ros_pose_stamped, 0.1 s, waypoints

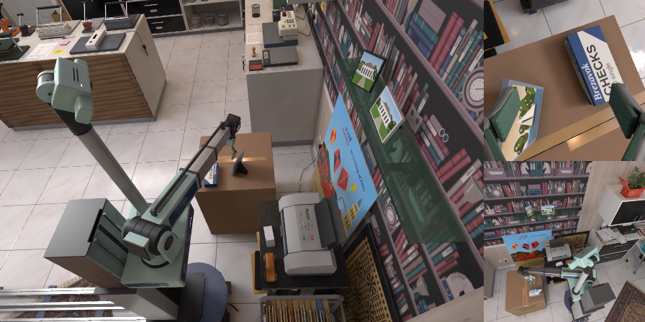R 266 636 866, -32 -42 -85, -92 33 19, 90. Base. Camera 490 -423 2116, -7 63 -77, 100 0 -10
pose: {position: {x: 0.2657, y: 0.6360, z: 0.8663}, orientation: {x: 0.572, y: -0.773, z: 0.074, w: 0.263}}
gripper: {position: 0.0900}
base: {forward: 0.0000, left: 0.0000, turn_left: 0.000}

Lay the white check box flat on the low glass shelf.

pose: {position: {x: 0.2213, y: 0.6351, z: 0.8470}, orientation: {x: 0.603, y: -0.744, z: 0.125, w: 0.261}}
gripper: {position: 0.0880}
base: {forward: 0.0001, left: 0.0000, turn_left: 0.000}
